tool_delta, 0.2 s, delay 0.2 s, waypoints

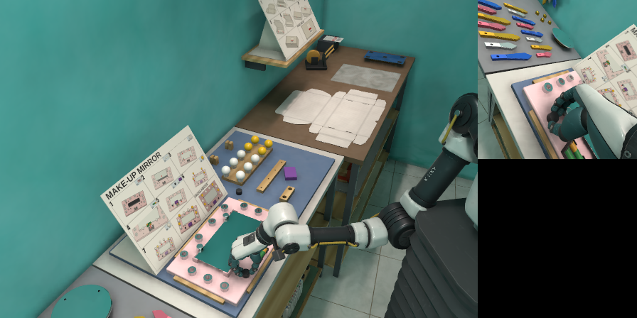R -10 967 746, 0 100 0, -100 0 0, 17, tips 16 30 124, 23 62 125, 6 61 125, -10 43 56, -22 41 51. Base. Camera 1024, -2 60 80, 100 3 0

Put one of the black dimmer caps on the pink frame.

R500500503500500501485t501510497i499495498m500495498r500499499l501499501 B500500500
